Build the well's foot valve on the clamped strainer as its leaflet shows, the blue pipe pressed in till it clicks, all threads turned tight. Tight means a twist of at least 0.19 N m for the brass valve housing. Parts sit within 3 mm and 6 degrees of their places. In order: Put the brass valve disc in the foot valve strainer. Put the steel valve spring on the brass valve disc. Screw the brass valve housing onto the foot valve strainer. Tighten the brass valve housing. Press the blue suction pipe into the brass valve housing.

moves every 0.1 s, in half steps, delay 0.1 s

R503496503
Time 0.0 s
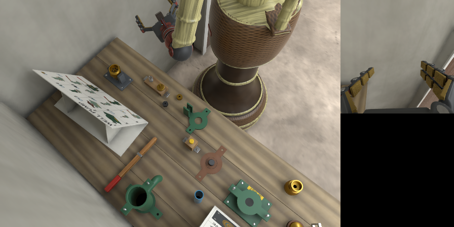C566 R469718463458515590584470544132e525611432

B499500506
B497500520
B495501538
B493501553
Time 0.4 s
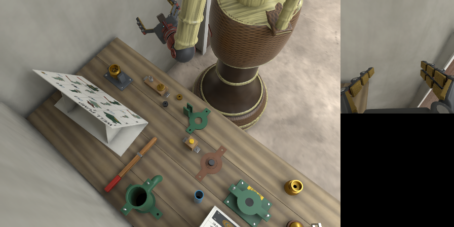C566 R470718459455516588583470547132e527611431

B492501562
B492500564
B493500557
B494501543
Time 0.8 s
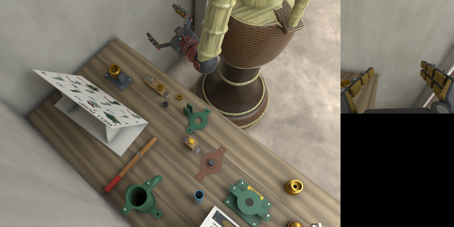C566 R481718441441515579574470560132e540611423

B497501523
hold
hold
hold
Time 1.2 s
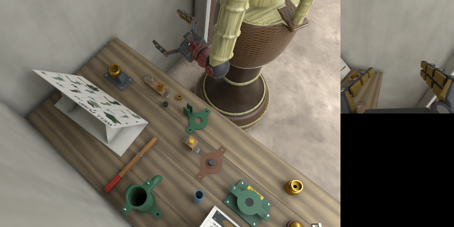C566 R484718435437515576570470565132e547611420

hold
hold
hold
R501498502
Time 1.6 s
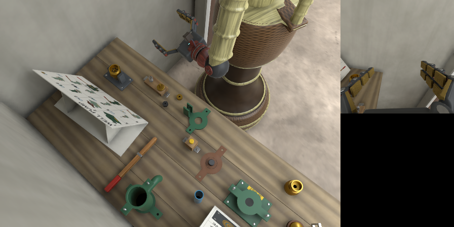C566 R484718435437515576570470565132e547611420

hold
hold
hold
R509498487496496495460
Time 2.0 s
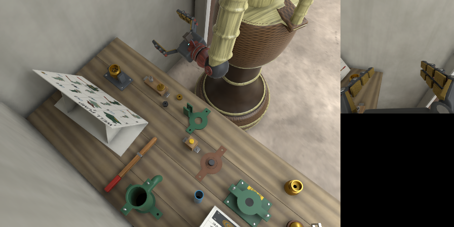C566 R484718435437515576570470565132e547611420

R518498467489490490460
R527498448483484486460
R530500440481482482500
R528508436479482479460
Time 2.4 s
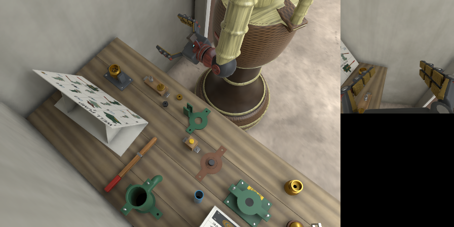C566 R488719427432526569563471572125e552607421

R525518440477480478460
R522534452476478476460
R519550465476478476460
R513566476476480478460
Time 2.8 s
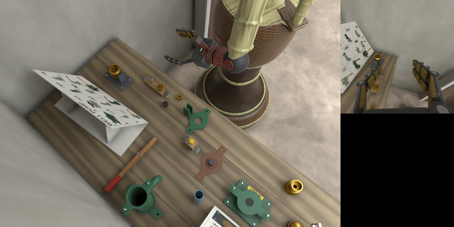C566 R493724415429546553547474584090e559601426

R509576482476480478460
R508580485476478476465
R511580486476478476500
R511580486476478476500
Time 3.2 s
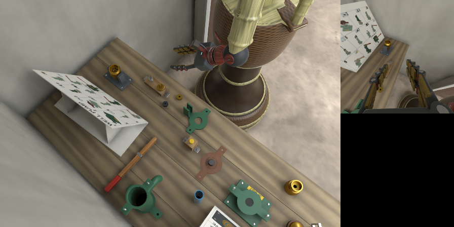C566 R494740411431563534530482594053e558601428

R512582488476478476500
R509580487476478476500
R506576489477480478500
R493570494483484483500
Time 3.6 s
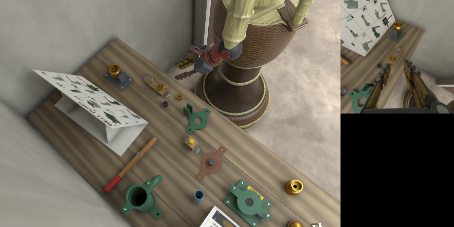C566 R496757407438577514514494599041e555604430

R478562499489490490500
R469548504
R469534505
R482516504
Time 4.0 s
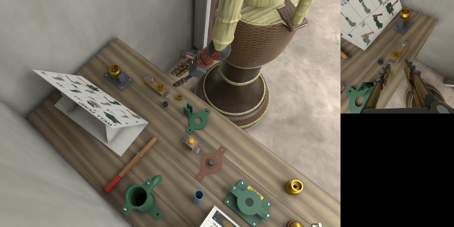C566 R491769406442581505508500600041e548612431

hold
hold
hold
R500498504
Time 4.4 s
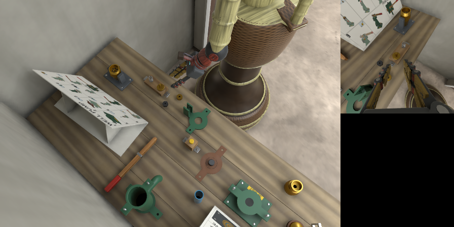C566 R490770406442581505508500600041e546614430

R488500503500500500486
R469502504
R449502504
R435504503
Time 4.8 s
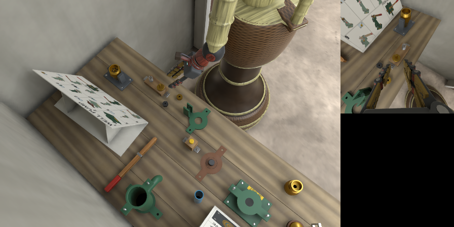C566 R485771407442581505508500600041e544615430

R438514504
R451526503
R471532505
R484528503498500501500
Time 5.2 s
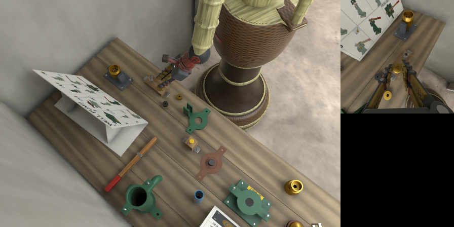C566 R474775407443582505508499600027e536619431

R493518503
hold
hold
R502498504
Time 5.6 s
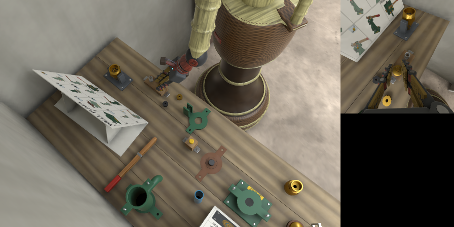C566 R472779407442582505508500600027e533623430

R502498504
R502498504500500500474
R501496502
hold
hold
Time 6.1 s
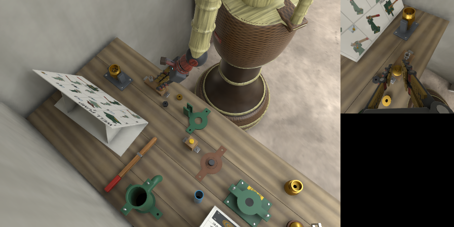C566 R472779407442582505508500600027e533623430

hold
hold
hold
hold
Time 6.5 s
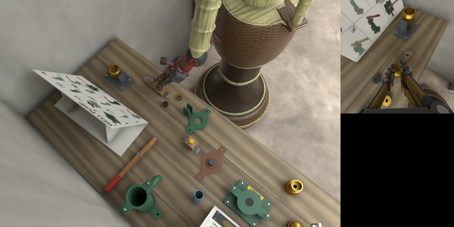C566 R472779407442582505508500600011e533623430

hold
hold
R502494504
R501484502
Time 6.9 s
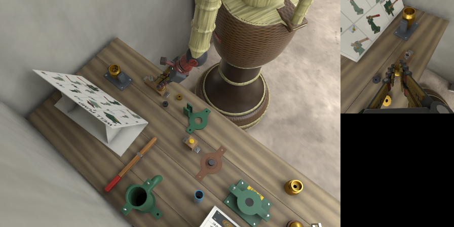C566 R472779407442582505508500600011e533623430

R501472502
R501456502
R499442503
R492430506
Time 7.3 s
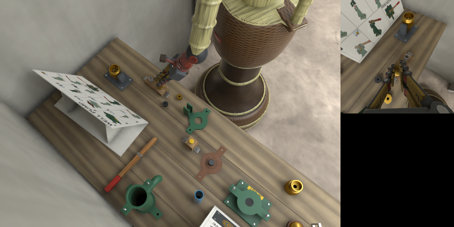C566 R472773407442582504508500600011e535620432

R481420511500498500500
R459422521500496500500
R437432531500494500500
R417460540500494500500
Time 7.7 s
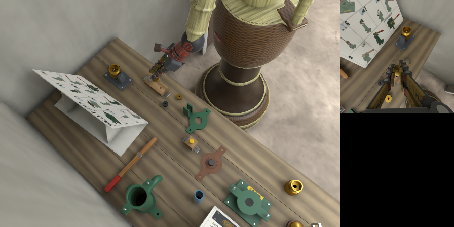C566 R467758410442582503506500600011e537608439

R406484546500494500500
R406498546
R413494540499496503500
R428494535501496502500
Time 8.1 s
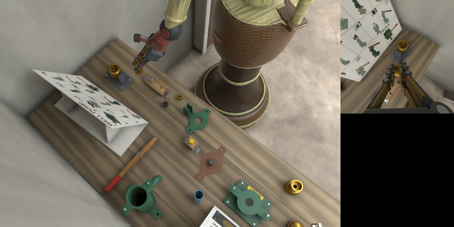C566 R448755418443582501502500600011e529606447

R440496532501496502500
R451496527501496502500
R464498521
R479494512
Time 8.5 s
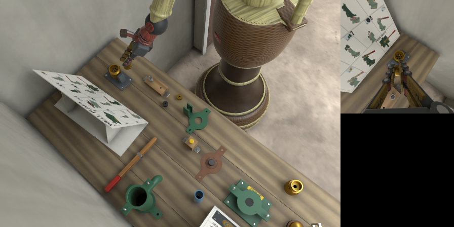C566 R436755424443582500499499600011e523609451

R494496505498500501500
hold
hold
hold
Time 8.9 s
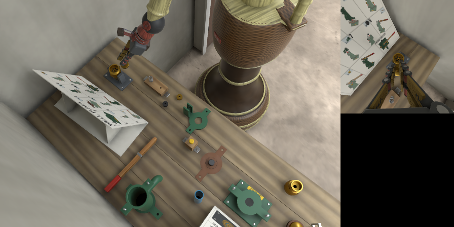C566 R434755425442582500499500600011e522609453

hold
R503496505
R503494505
hold
hold
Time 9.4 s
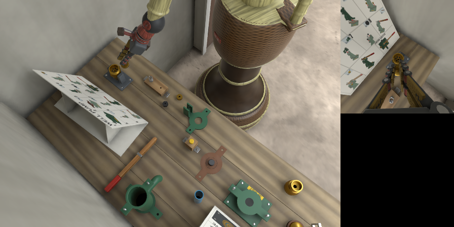C566 R434755425442582499499500600011e522609453

hold
R474500505
R446500507
R429504509
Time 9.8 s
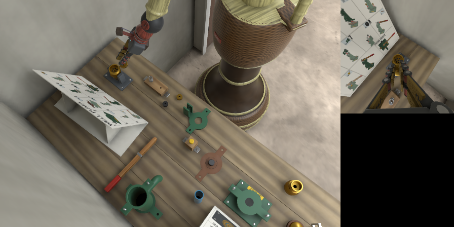C566 R431755425442581500499500600011e521609453

R433510507
R456520505
R484524503
R502516504
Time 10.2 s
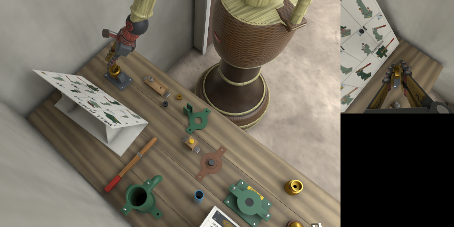C566 R419759426443582500499500600011e512614452

R505502502
hold
hold
hold
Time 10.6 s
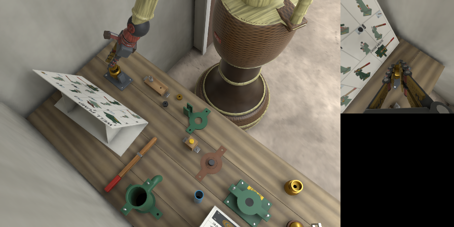C566 R419760426442582500499500600011e512616452

hold
R502498504
R502500504
R502506504
R502508504
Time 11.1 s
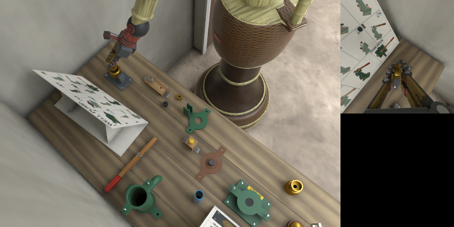C566 R419761426442582500499500600011e511616452

R502508504
R501506502
R502508504
R502510504
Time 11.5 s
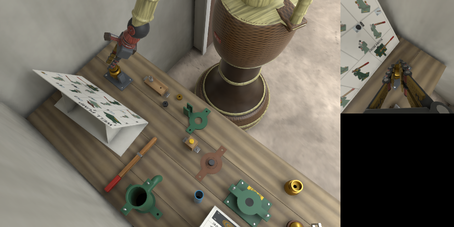C566 R419763426442582500499500600011e511618452

R502508504
R501508502
R502506504
R502504504
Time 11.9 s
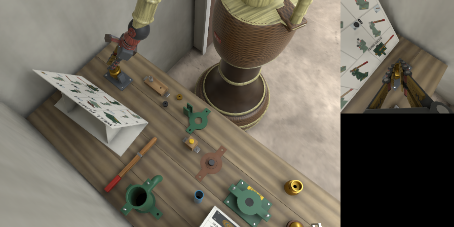C566 R419765426442582500499500600011e510620452

hold
hold
R502498504500500500510
R502498504500500500507
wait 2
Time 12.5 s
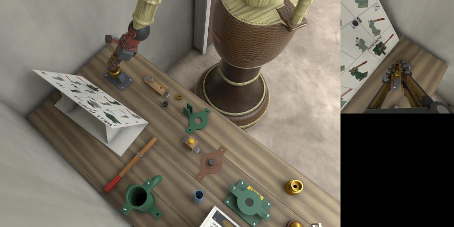C566 R419766426442582500499500600011e510621452

hold
hold
hold
hold
R501486502
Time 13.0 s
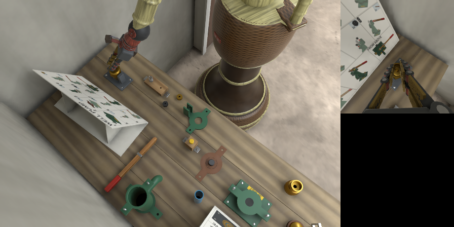C566 R419766426442582500499500600018e510621452

R501468502
R505446502
R512428501
R537432498500498500500
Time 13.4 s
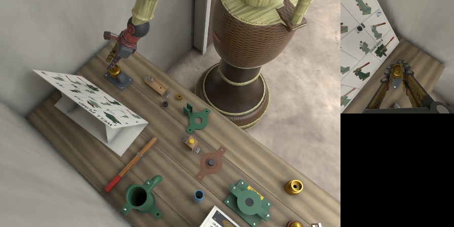C566 R420759426442582500499500600018e512617452

R574452494500494500500
R606478491500492500500
R618490489500492500500e562478500
R620498488500492500500
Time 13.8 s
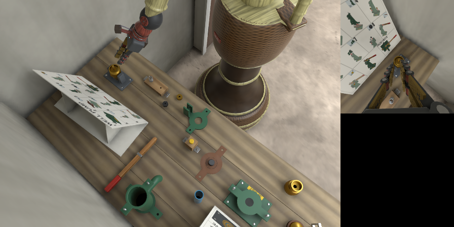C566 R435751424442581497495500600018e523607454

R618502489501490497500
R614512489501490497500
R606528491499490498500
R591550493499492498500
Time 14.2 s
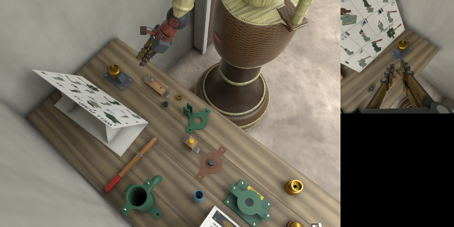C566 R458752421442581494489500599018e537603455

R568564495500492500500
R549564497
R535554499499496498500
R522532501499496498500
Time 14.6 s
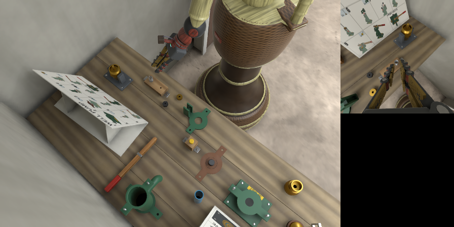C566 R471765420442581491484499599018e541611453

R512512501
hold
hold
hold
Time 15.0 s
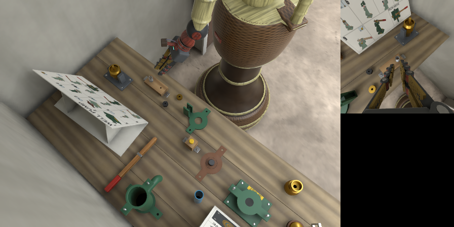C566 R474768419443582490483500599018e542614452

R485502500500500500516
R469506499
R452512496
R447518496
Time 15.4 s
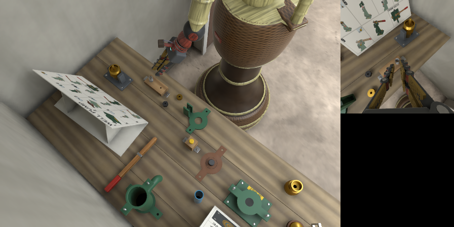C566 R469769419443582490483500599018e540616451

R456530496
R473540499498500501500
R485538500e474538486
R492528502e476530487
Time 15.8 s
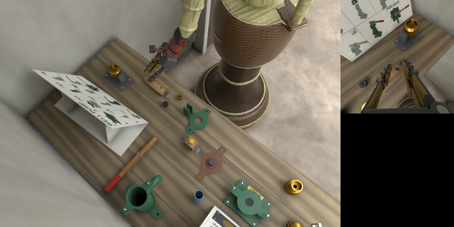C566 R461777418443582490483500599034e533622449

R496514502
hold
hold
hold
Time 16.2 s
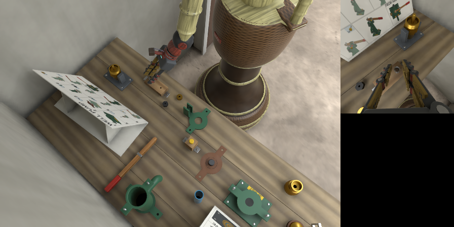C566 R460780418443581490483500599034e530626448

hold
R501496502500500500475
hold
hold
R501498502
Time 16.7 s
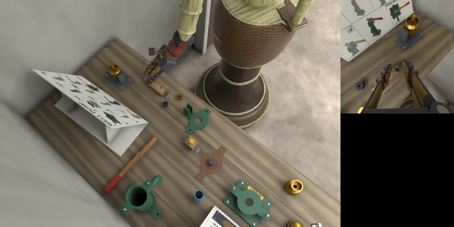C566 R460780418443581490483500599034e530626448

hold
hold
hold
hold
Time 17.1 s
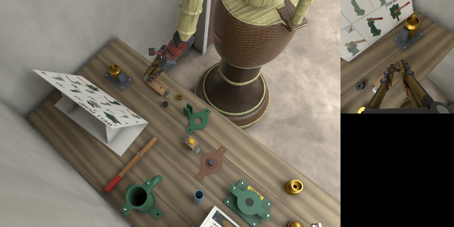C566 R460780417443581490483500599018e530626448

hold
hold
R502490504
R502478504
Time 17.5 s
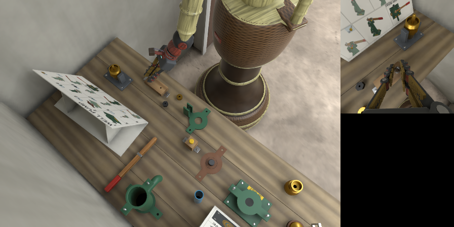C566 R460780417443582490483500599018e530626448

R501464502
R501452502
R495440503
R486430504500502500500
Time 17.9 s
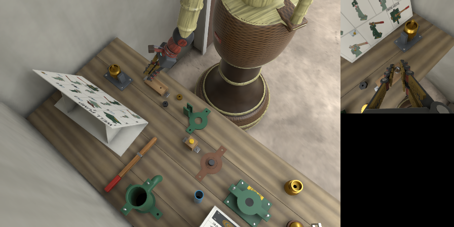C566 R460774418443581490483500598018e532621449

R471422509500506500500
R455418512500508500500
R434426515500510500500
R414450520500512500500
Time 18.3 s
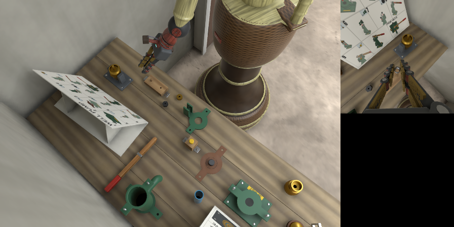C566 R455759419442581491486500599018e534610453

R401472524500512500500
R396488524500510500500
R403494523501510502500
R414496520501508502500
